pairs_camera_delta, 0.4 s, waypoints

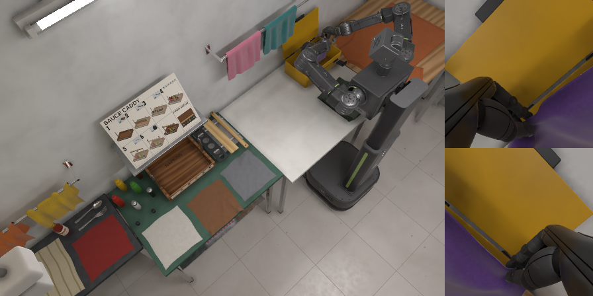R 667 -717 2159, -2 34 94, -64 -72 25, 0, tips 13 30 105, 20 41 105, 7 43 107, -11 39 102, -23 40 92. L 540 -616 2120, -2 34 94, 64 72 -25, 2, tips 14 -27 106, 22 -41 105, 4 -43 106, -11 -39 103, -23 -40 92. Base. Camera 1821, -10 -48 -87

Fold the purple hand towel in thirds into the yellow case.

R: position x=+19 y=+28 z=+8 rotation rx=-0.6 ry=+0.7 rz=-0.3 grip=+1 thumb thumb_x=+3 thumb_y=+25 thumb_z=-11 index index_x=-4 index_y=-13 index_z=-6 middle middle_x=-2 middle_y=-10 middle_z=-6 ring ring_x=+0 ring_y=+0 ring_z=+0 little little_x=+0 little_y=+1 little_z=+0 | L: position x=+19 y=+29 z=+8 rotation rx=-1.0 ry=+0.4 rz=-0.1 grip=-2 thumb thumb_x=+2 thumb_y=-29 thumb_z=-12 index index_x=-6 index_y=+11 index_z=-5 middle middle_x=+0 middle_y=+8 middle_z=-4 ring ring_x=+0 ring_y=+0 ring_z=+0 little little_x=+0 little_y=+0 little_z=+0 | base forward=+0 left=+0 turn_left=+0.0
